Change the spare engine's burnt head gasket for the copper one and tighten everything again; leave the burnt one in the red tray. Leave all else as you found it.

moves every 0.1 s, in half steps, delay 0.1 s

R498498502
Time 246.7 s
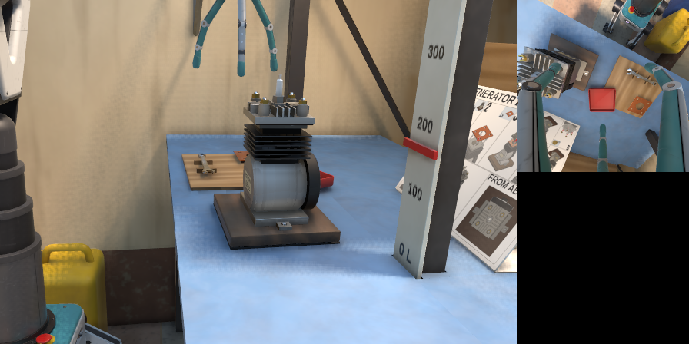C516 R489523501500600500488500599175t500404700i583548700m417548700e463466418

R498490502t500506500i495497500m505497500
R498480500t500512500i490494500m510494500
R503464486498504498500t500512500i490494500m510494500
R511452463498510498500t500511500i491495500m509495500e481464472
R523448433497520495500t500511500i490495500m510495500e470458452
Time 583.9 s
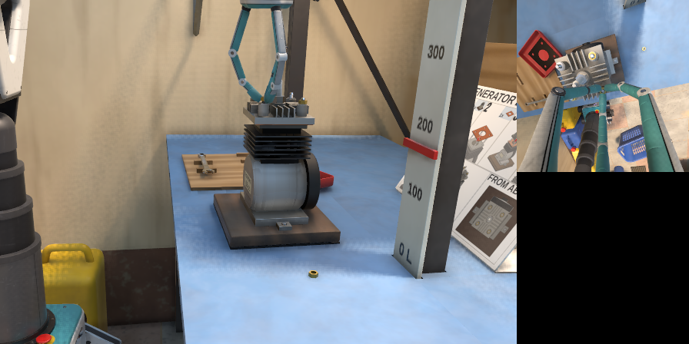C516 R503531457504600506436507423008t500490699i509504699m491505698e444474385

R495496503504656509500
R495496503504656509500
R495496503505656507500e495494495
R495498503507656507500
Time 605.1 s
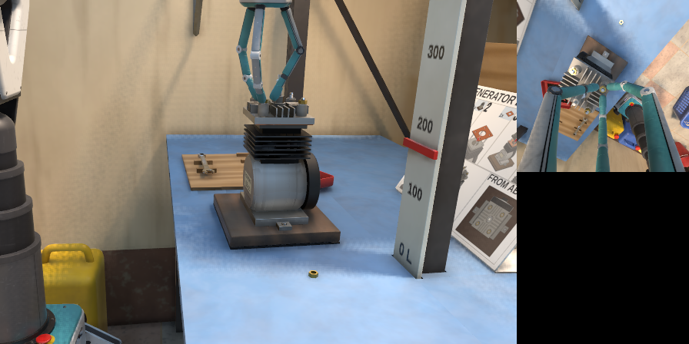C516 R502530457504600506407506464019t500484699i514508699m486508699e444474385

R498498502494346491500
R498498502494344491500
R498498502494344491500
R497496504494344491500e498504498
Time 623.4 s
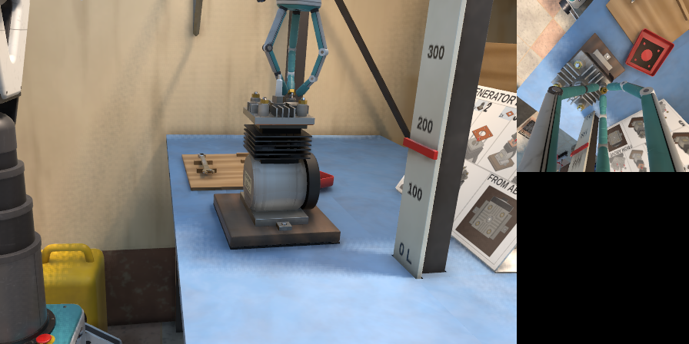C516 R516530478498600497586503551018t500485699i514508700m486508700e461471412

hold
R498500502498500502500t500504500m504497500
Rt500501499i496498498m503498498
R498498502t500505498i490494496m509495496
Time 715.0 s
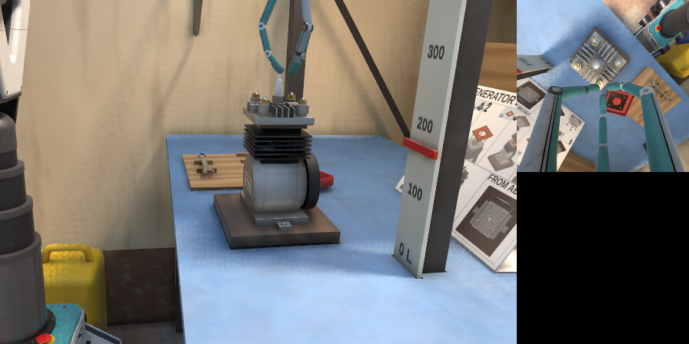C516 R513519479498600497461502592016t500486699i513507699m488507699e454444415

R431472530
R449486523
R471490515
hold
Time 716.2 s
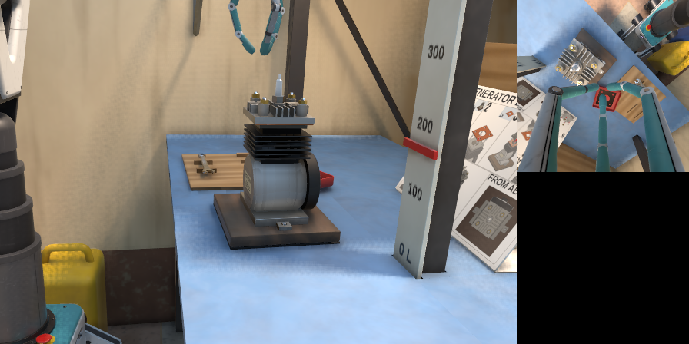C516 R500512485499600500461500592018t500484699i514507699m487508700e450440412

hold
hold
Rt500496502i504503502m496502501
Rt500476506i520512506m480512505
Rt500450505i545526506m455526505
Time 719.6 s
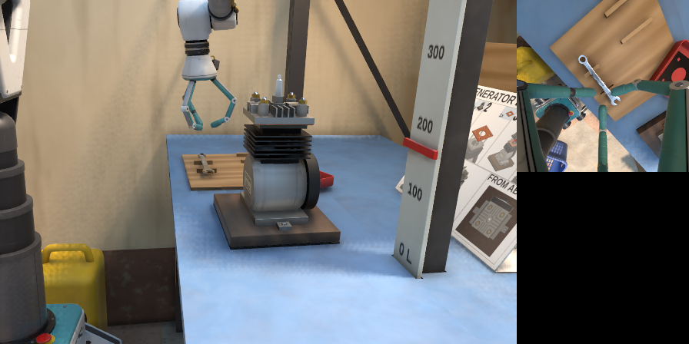C516 R468571549511599502562495422029t500480667i519511667m482510668e468472462

R495512505t500501500i498499500m500499500
R498504502
hold
Rm500501500
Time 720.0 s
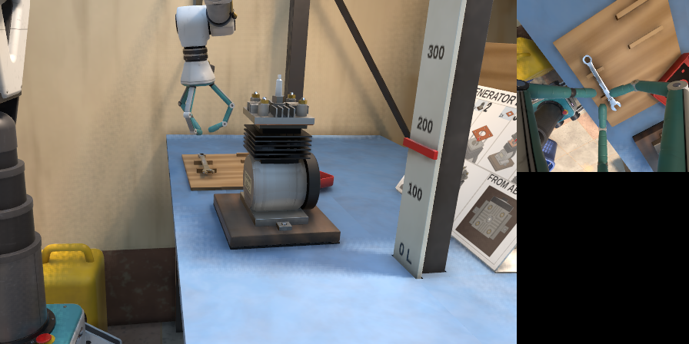C516 R467574550511599503568495427025t500481667i517510667m483509667e468474463

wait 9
R498500502
R498502502
R498508502
R498512502
R498516502
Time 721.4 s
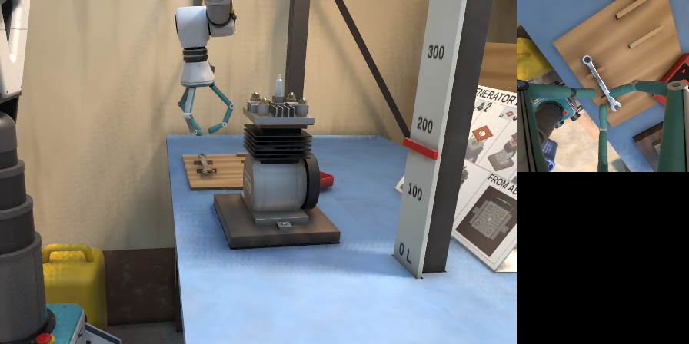C516 R467574550511599503568495426025t500481667i517510667m484510667e468474463

R498518502
R498518502
R498520502
R500520502
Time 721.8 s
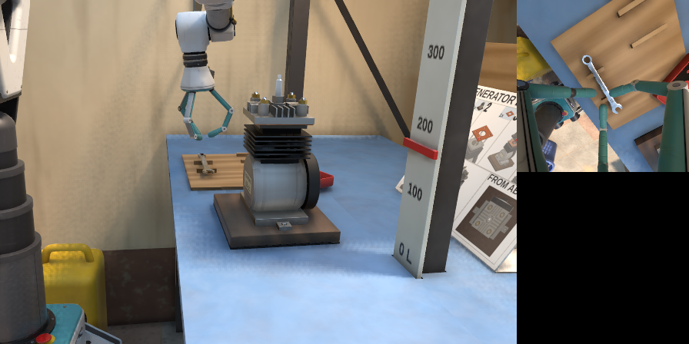C516 R467577550511599503568495426025t500481667i517510667m484510667e469476464

R500520502
R500520502
R498520502
R498520502
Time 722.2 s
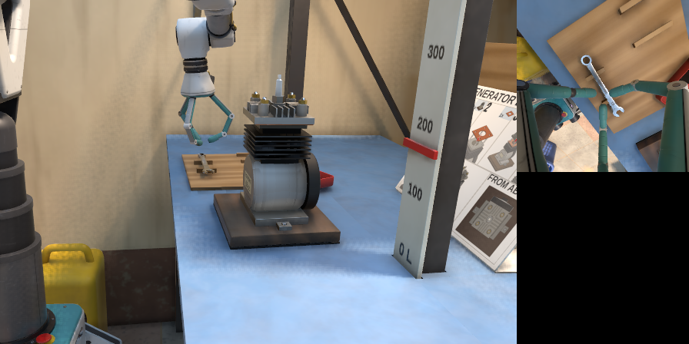C516 R467581550511599503568495426025t500481667i517510667m484510667e469478464

R498518502
R498518502
R498516502
R498514500
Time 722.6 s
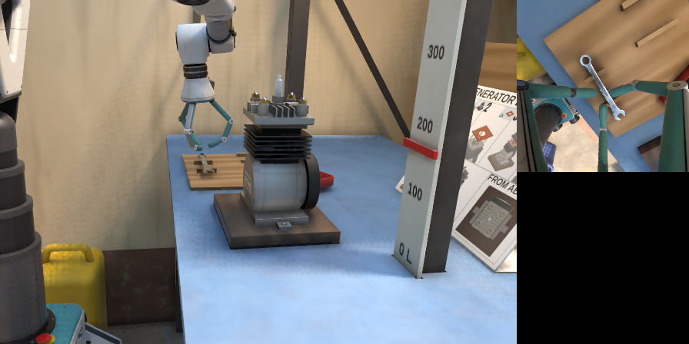C516 R467584550511599503568495426025t500481667i517510667m484510667e469480465

hold
R498504500
hold
R498500502
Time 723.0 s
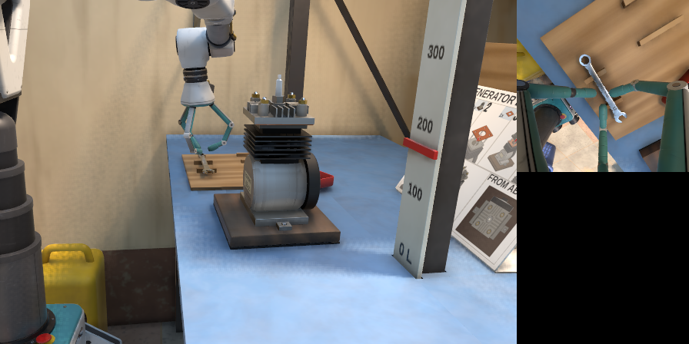C516 R467586550511599503568495426025t500481667i517510667m484510667e469482465

hold
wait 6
R498506502
R497516504498500498500
R497524504
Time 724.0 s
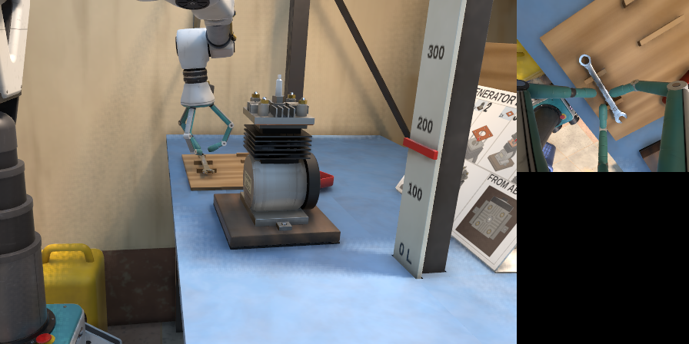C516 R467587550511599503568495426025t500481667i517510667m484510667e469482465

R499524504
R500522502
R500520502
R498518502
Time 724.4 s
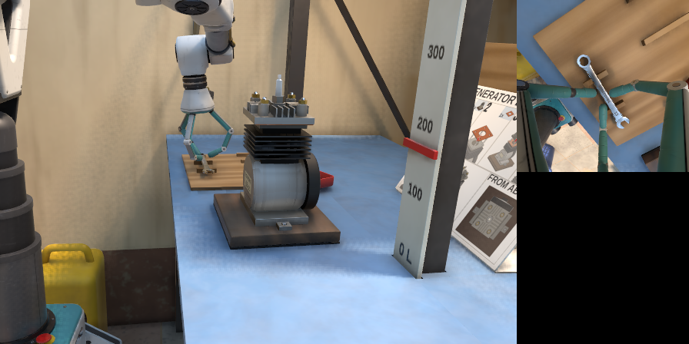C516 R467591550512599502567494426025t500481667i517510667m484510667e468484467

R498514502
R498510502
R498506500
hold
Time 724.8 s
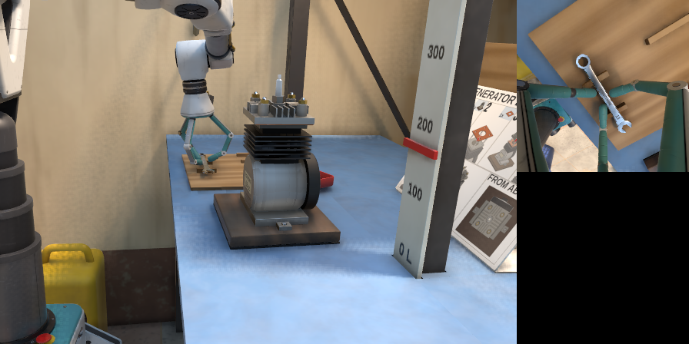C516 R467594550512599502568494426025t500481667i517510667m484510667e468486467

hold
hold
Rt500505500i496498500m504497500
hold
Rt500505500i496498500m504497500
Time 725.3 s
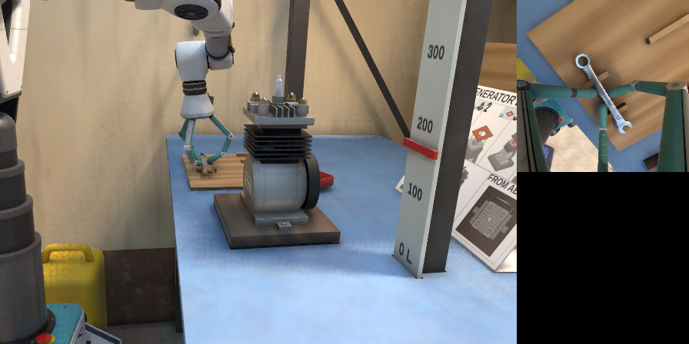C516 R467594550512599502567494426021t500484667i515509667m485508667e468486467

Rt500505500i496497500m504498500
Rt500505500i500499500m505498500
Rt500505500m505498500
Rt500505500i500500499m506498499
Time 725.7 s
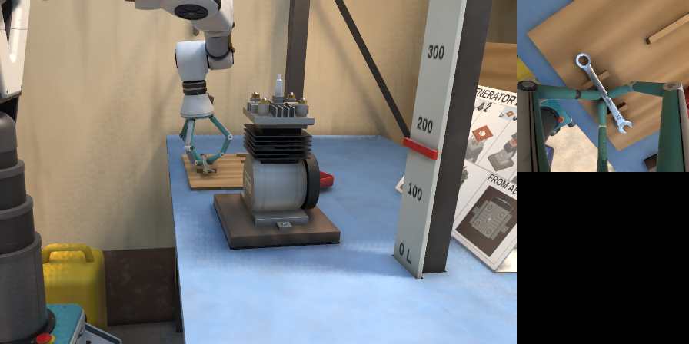C516 R467594550512599503567494426013t500490668i514508668m489506668e468486467

Rt500505500m505497499
Rt500505500m506497499
Rt500504500i499499499
Rt500501499i497498498m503499498
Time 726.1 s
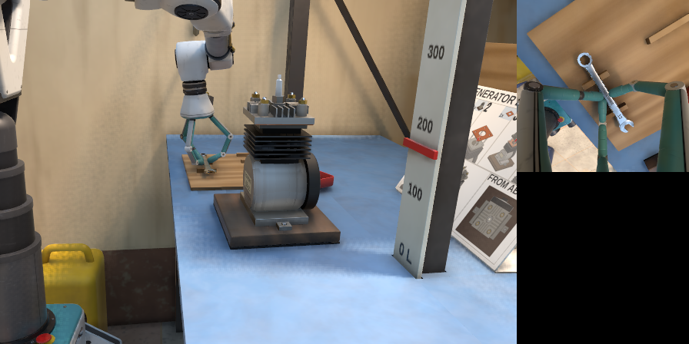C516 R467594550512599503567494426008t500495668i515509669m493503669e468486467

Rt500503497i494496496m505498496
Rt500505496i491495495m507496494
hold
hold
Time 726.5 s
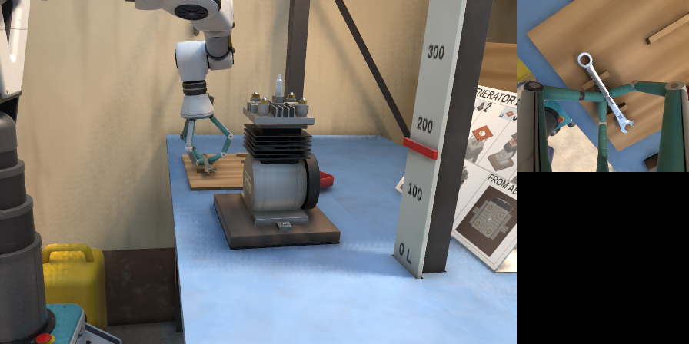C516 R467594550512599502567494426006t500496666i515509668m494503667e468486467

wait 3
R498496502
R498492502
R498484502
R498478502
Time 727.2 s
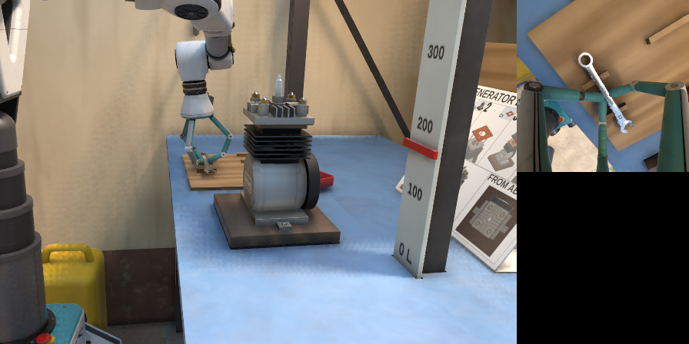C516 R467594550512599503567494426006t500496666i515510668m494503667e468486467

R498468502
R498460502
R500468502
R500480502
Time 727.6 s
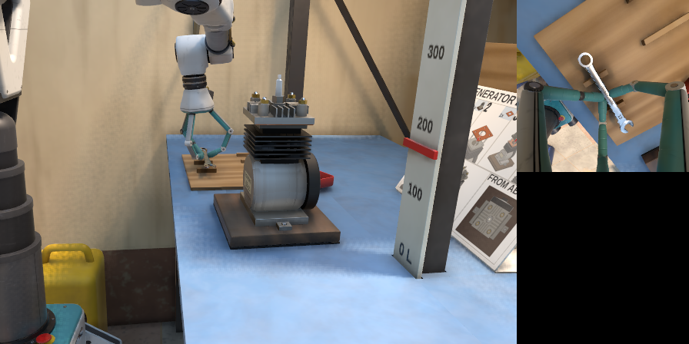C516 R467589550512599503567494426006t500496666i515510668m494503667e468483466

hold
hold
hold
R498484500
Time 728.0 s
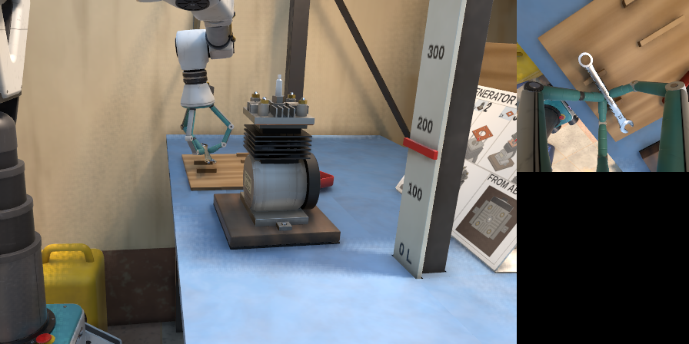C516 R467587550512599503567494426006t500496666i515510668m494503667e469482466

R499466494
R500436476500492498500
R504412454500486498500e503436440
R509392430501478496500e501426415
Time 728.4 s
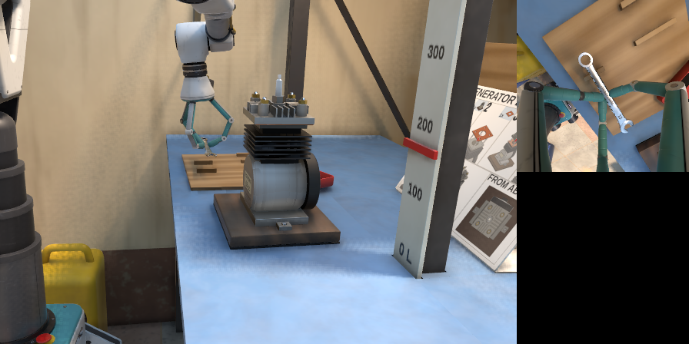C516 R467581548512599503569494428006t500496666i515509668m494503667e469479464

R512380415499474494500e496418391
R511376406499470494500e490424378
R512374403501468492500e479426372
R510374402501468494500
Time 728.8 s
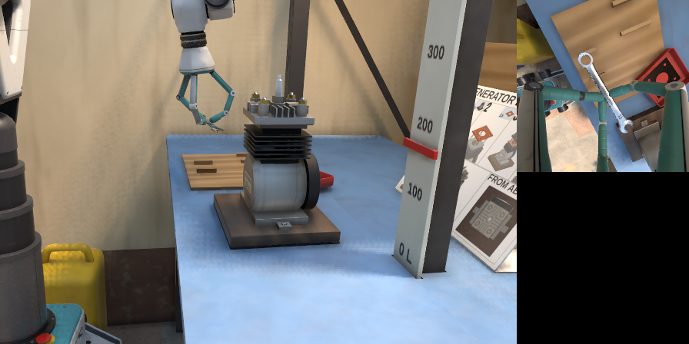C516 R470562534515599506578492439006t500496666i515510668m494503667e468466448

R512372401501468494500
R512374401501470494500
R515376399501470494500
R515380395503470494500
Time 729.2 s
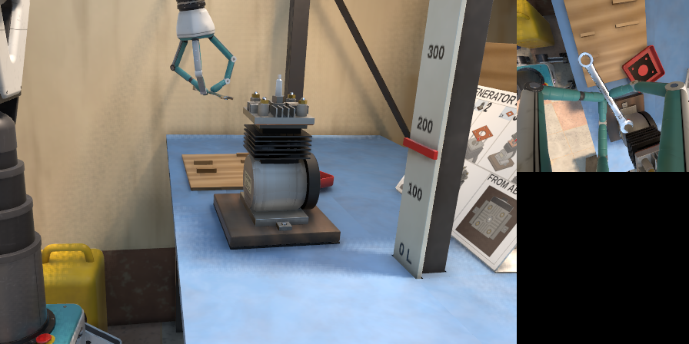C516 R472542518517598510588489453006t500496666i515510668m494503667e463456426

R514388389503468494500
R517408377503468494500e423504356
R517438373503470492500e416518358
R513498399503472494500
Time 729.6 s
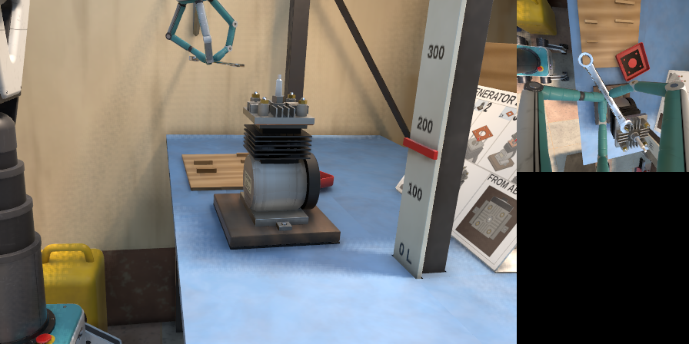C516 R475525500519597516594487469006t500496666i515510668m494503667e452454403

R508552436503476494500
R503576472500482498500
R501568492
R498548502
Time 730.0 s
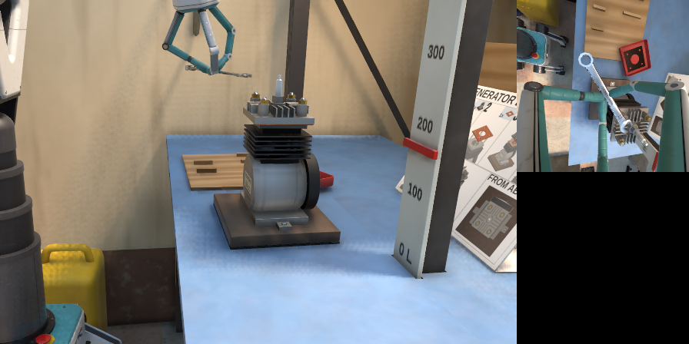C516 R477532489518596520597485481006t500496666i515510668m494503667e444461388

R496534501
R498522502
R498510502
hold
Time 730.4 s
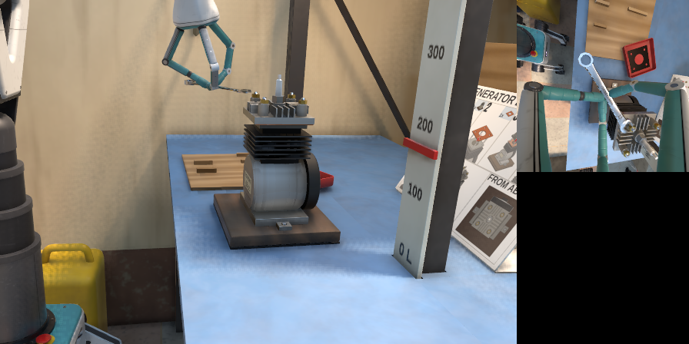C516 R477538489518596520597485482006t500496666i515510668m494503667e445464388

hold
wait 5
R500498502500500498500
R504500503503500494500
R506502503505498493500
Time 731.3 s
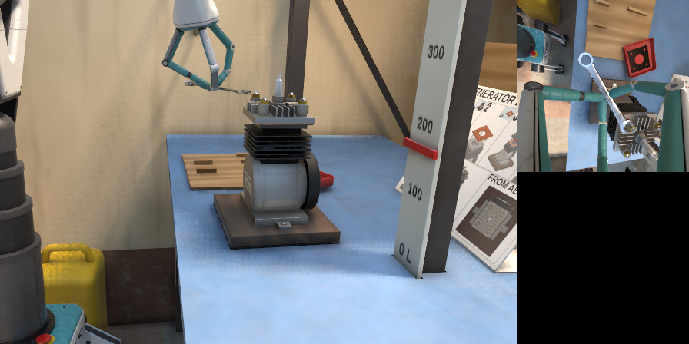C516 R477538489518596520597485482006t500496666i515510668m494503667e445464388

R508502501
R506502501
R504500499
hold
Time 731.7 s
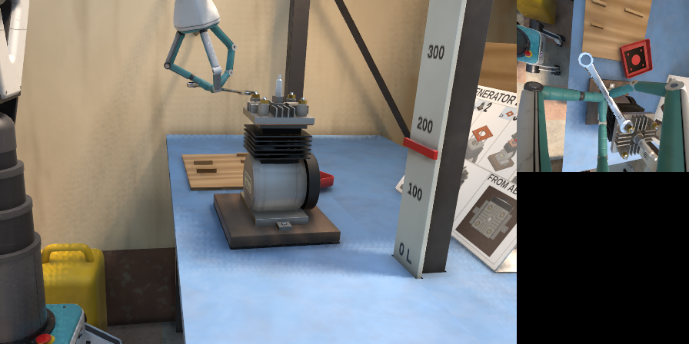C516 R479538489521595523597483483006t500496666i515510668m494503667e444465386

R499498496
R497498495
R495498493500494500500
R492498490500488500500
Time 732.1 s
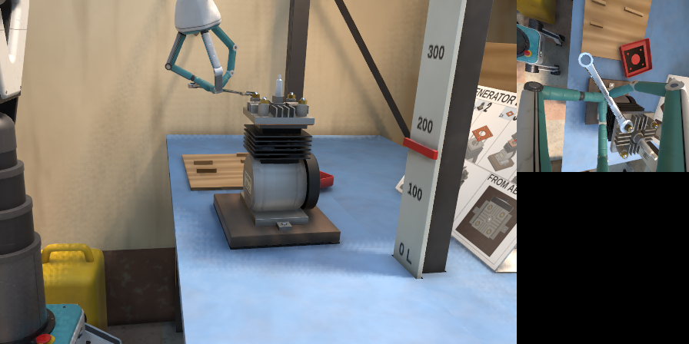C516 R479539488521595523597483483006t500496666i515510668m494503667e443466386

R492496488500482500500
R490496486500482500500
R492496486498482500500e482508478
R492498486498482500500e481504480
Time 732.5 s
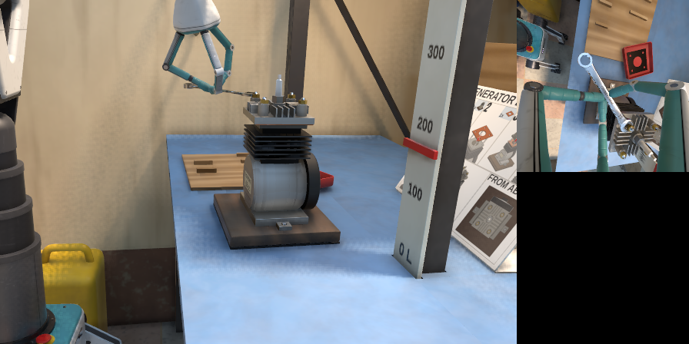C516 R478539486519595524598483491006t500496666i515509668m494503667e441467383

R494498487500480500500
R496498487500480500500
R496498487500480500500
R496498487500480500500
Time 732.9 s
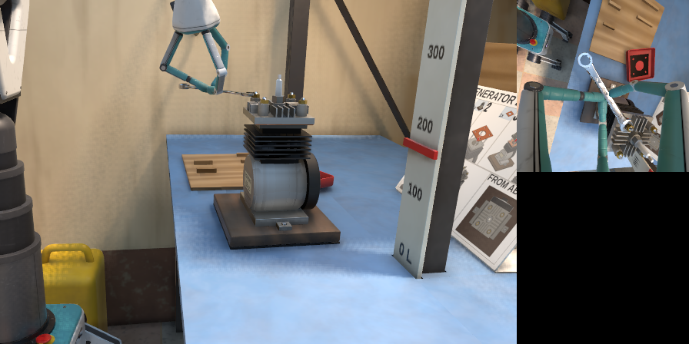C516 R477539484516595526598483501006t500496666i515509668m494503667e439468381

R496498487500480500500
R500498488500484500500
R501498494500492500500
R504498503500500500500
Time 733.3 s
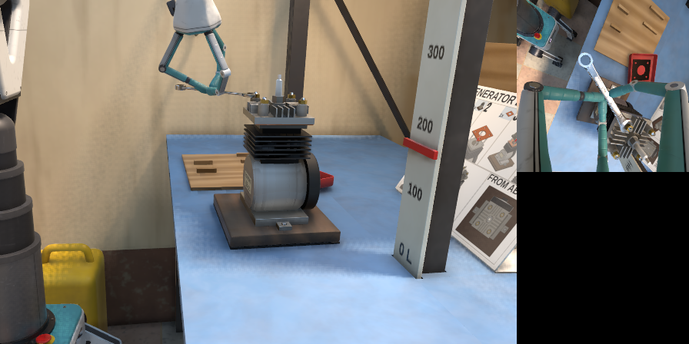C516 R477539481513595528598483512006t500496666i515509668m494503667e436470378

R507498505
R507498505
R508498503
R506498501
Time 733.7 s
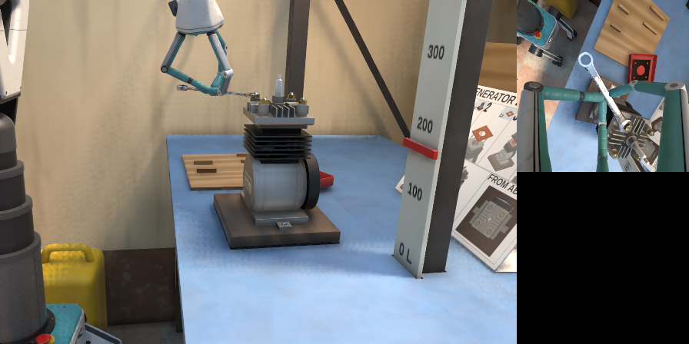C516 R478539482513595528598483512006t500496666i515509668m494502667e437470379

hold
hold
hold
R500498510498512500500
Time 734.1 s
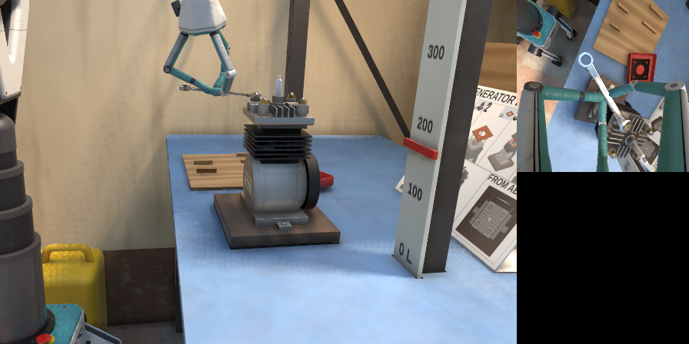C516 R479539481513595528598483512006t500496666i515509668m494502667e437470379

R505498519498524500500
R510498532500542500500
R517498542500558498500e533472541
R524496547500570498500e543468555
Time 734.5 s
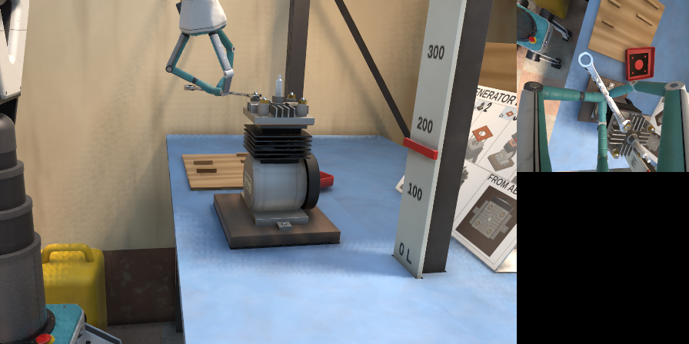C516 R480539484517595525599483498006t500496666i515509668m494502667e440469381

R530496548500576498500e547462566
R534498545500578500500e548468570
R539498542500578500500e545466573
R544496537500578498500
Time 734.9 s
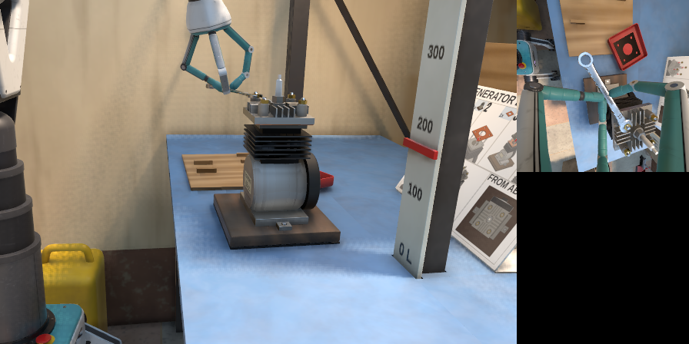C516 R486539491526595516589483458006t500496666i515509668m494502667e447463392

R547496531500578498500
R548498525500576498500
R547496519500572498500
R545496512500566498500
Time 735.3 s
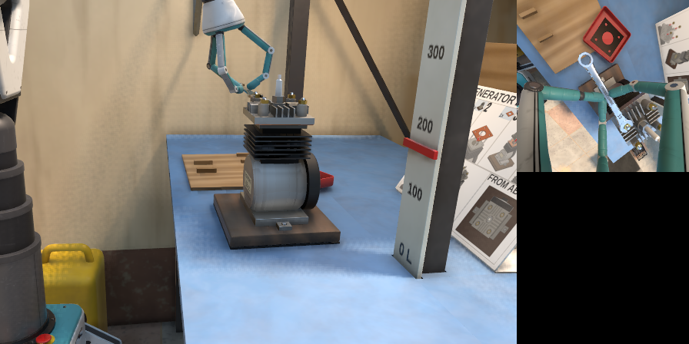C516 R494539495531595503563482424006t500496666i515509668m494502667e455458405

R539496507500560498500
R536498505500552498500
R530498502500544498500
R524498500500536500500
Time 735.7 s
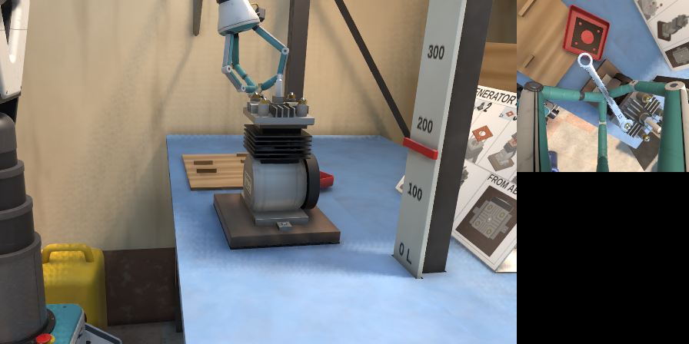C516 R501539495530595493534482408006t500496666i515509668m494503667e459457414

R518498499500528500500
R514498501500522500500
R510498500498516500500
R506498501
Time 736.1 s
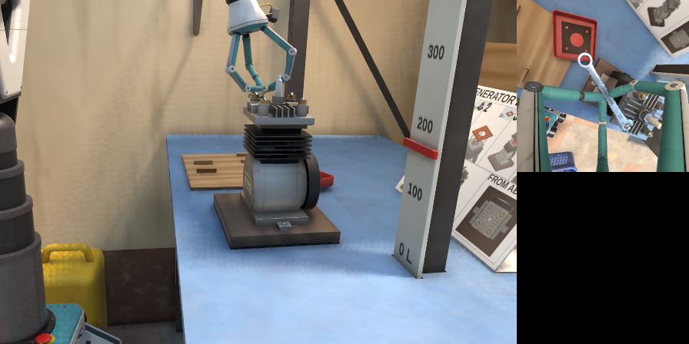C516 R505539494529595489519483403006t500496666i515509668m494503667e460457418

Re501496506
hold
hold
hold
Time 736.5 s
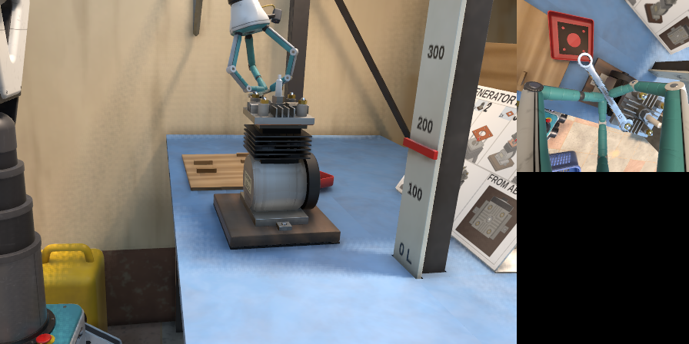C516 R505539494529595487516482403006t500496666i515509668m494503667e460456419

R500498502502502500500
R502496500502506500500
R506496501500510500500
R508496499500512500500
R510498500500514500500
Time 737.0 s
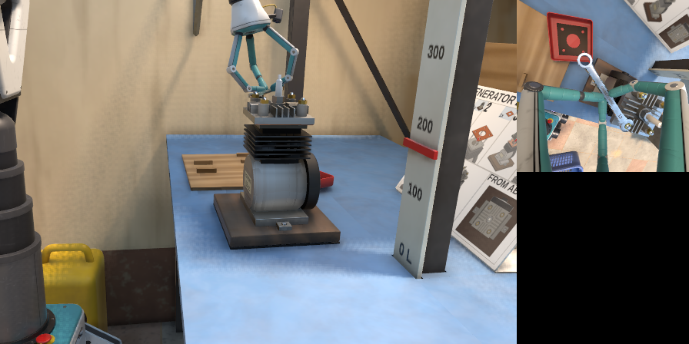C516 R506539494528595487514482403006t500496666i515509668m494503667e461456420

R511498498500516498500
R511498498500516500500
R511498498500516500500
R511498498500516500500
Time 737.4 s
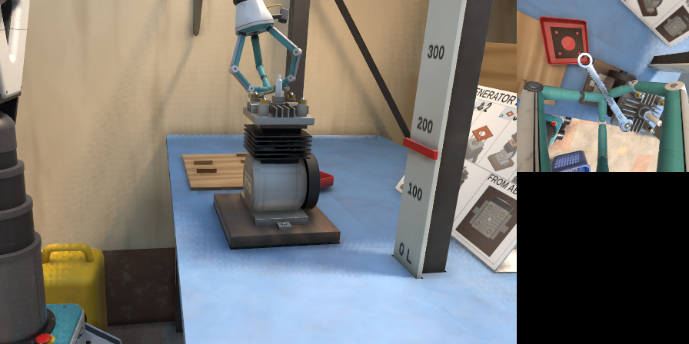C516 R507539493527595484506482402006t500496666i515509668m494503667e461456421

R511498498500516500500
R509498498500516500500
R509498498500516500500
R511498496500516500500
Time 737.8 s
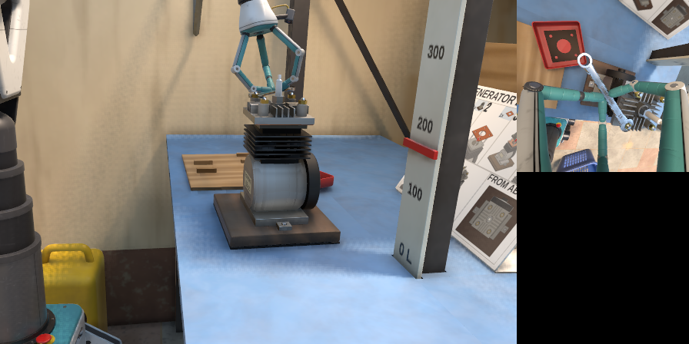C516 R509539493526595482497482402006t500496666i515509668m494503667e462456423

R511498496500516500500
R511498496500516500500
R509498496500516500500
R509498496500514500500
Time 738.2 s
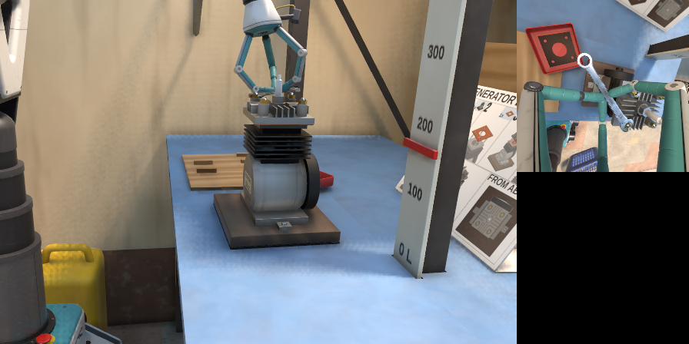C516 R510539492524595480488483402006t500496666i515509668m494503667e462457424

R507498497500510500500
hold
hold
hold
